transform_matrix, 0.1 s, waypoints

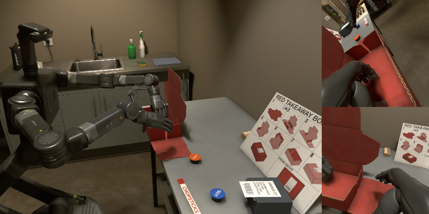R 581 -218 969, 8 50 -86, 100 0 10, 96, tips 15 -12 123, 21 104 125, 4 106 125, -13 107 121, -29 104 102. L 609 40 882, -1 0 -100, -23 97 0, 59, tips 15 -10 125, 21 -84 126, 4 -84 125, -13 -84 121, -27 -87 109. Base. Camera 475 -1257 1530, 11 91 -40, 99 -14 -3
right matrix: -0.051 0.995 0.083 0.581 0.867 0.002 0.498 -0.218 0.496 0.098 -0.863 0.969; gripper: 0.096; thumb: 0.015 -0.012 0.123; index: 0.021 0.104 0.125; middle: 0.004 0.106 0.125; ring: -0.013 0.107 0.121; little: -0.029 0.104 0.102
left matrix: -0.974 -0.227 -0.011 0.609 -0.227 0.974 -0.001 0.040 0.011 0.002 -1.000 0.882; gripper: 0.059; thumb: 0.015 -0.010 0.125; index: 0.021 -0.084 0.126; middle: 0.004 -0.084 0.125; ring: -0.013 -0.084 0.121; little: -0.027 -0.087 0.109
base: 0.000 0.000 0.000

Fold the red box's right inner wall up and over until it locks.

right matrix: -0.059 0.994 0.091 0.581 0.872 0.007 0.489 -0.218 0.486 0.109 -0.867 0.968; index: 0.021 0.105 0.125; ring: -0.013 0.107 0.122
left matrix: -0.974 -0.227 -0.010 0.609 -0.227 0.974 -0.002 0.041 0.010 0.001 -1.000 0.868; gripper: 0.061; thumb: 0.015 -0.009 0.125; index: 0.021 -0.085 0.126; little: -0.027 -0.088 0.109
